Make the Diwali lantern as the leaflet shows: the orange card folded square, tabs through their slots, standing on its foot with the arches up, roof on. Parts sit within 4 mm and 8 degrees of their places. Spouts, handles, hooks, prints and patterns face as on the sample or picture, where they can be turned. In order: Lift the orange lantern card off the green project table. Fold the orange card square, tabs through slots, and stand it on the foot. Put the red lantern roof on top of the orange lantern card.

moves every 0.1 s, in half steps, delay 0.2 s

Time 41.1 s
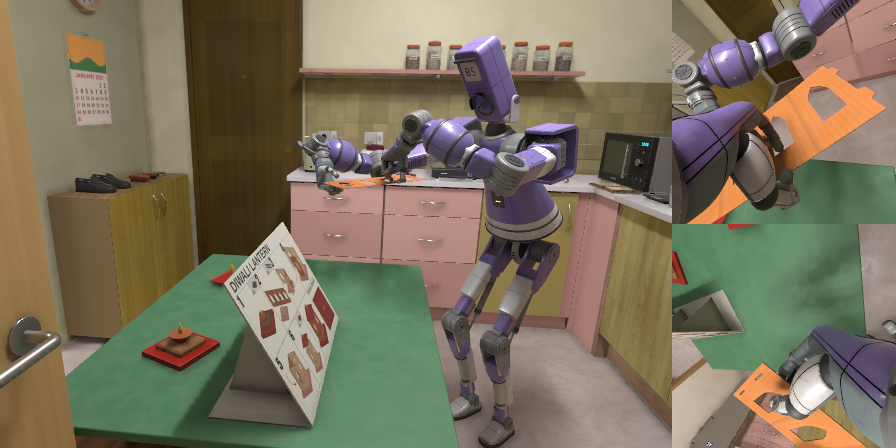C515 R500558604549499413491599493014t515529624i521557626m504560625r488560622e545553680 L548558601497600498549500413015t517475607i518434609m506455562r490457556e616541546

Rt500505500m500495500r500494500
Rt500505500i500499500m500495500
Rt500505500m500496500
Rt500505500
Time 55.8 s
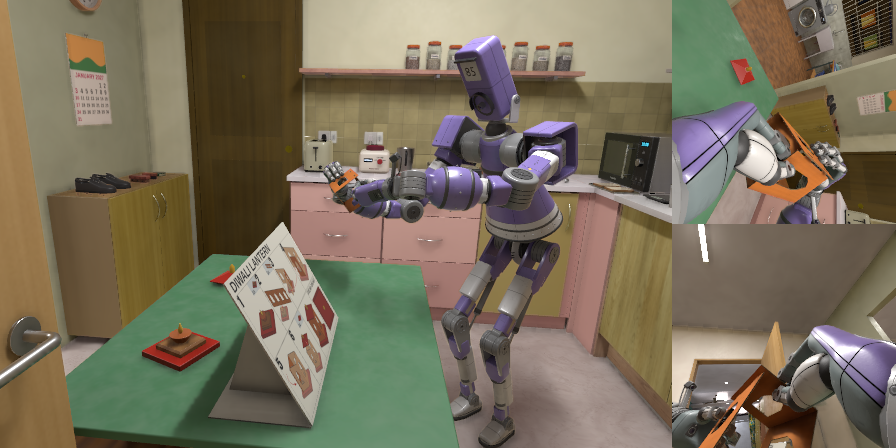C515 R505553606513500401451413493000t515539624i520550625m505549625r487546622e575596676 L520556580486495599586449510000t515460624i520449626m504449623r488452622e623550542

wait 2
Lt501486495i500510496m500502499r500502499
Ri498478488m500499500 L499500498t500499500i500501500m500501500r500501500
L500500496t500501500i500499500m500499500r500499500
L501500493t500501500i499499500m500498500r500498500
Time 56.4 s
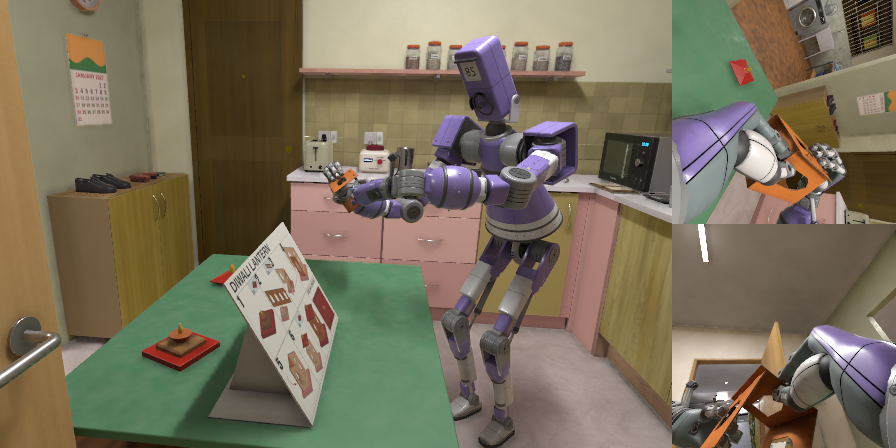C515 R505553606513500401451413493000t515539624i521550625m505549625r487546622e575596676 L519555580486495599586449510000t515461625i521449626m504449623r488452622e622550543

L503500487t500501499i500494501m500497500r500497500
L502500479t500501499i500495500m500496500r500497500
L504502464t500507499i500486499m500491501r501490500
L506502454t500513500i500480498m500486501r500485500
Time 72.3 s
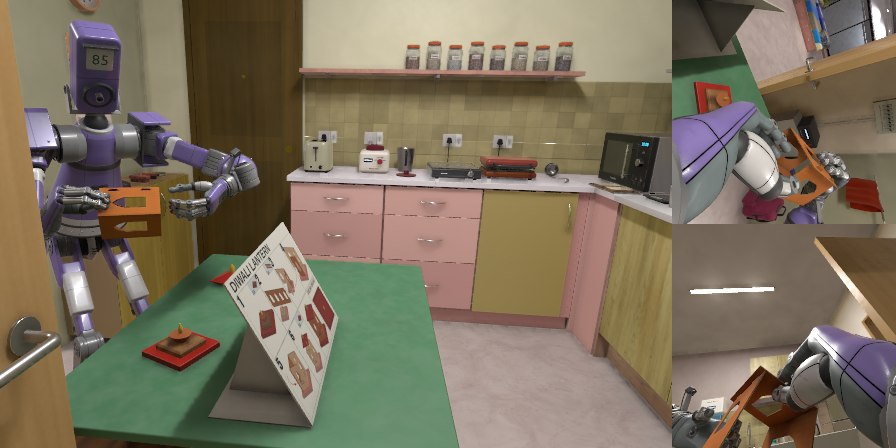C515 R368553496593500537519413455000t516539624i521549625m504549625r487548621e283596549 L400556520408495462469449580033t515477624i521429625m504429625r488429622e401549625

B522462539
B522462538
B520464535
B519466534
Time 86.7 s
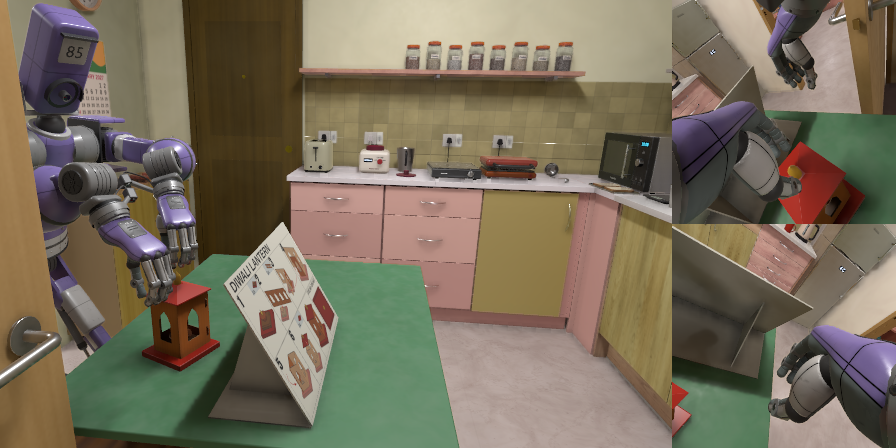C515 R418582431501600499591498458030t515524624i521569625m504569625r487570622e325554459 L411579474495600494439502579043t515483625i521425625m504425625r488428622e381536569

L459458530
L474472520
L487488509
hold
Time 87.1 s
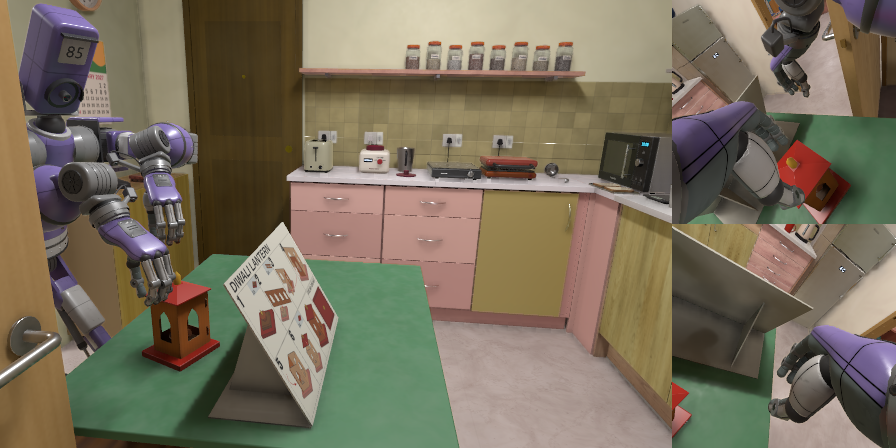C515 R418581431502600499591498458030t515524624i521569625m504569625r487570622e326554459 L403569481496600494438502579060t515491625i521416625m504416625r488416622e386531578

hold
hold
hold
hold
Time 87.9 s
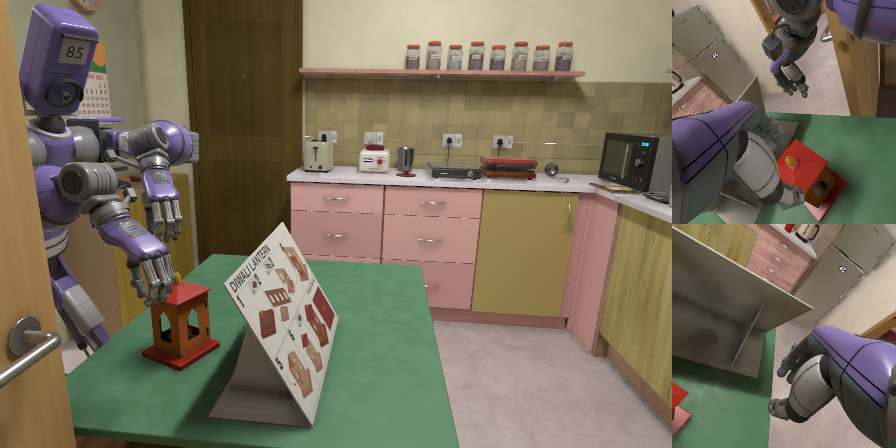C515 R418581431501600499591498458030t515524624i521569625m504569625r487570622e326554459 L402568481495600494439502579060t515491625i521416625m504416625r488416622e386530579

done
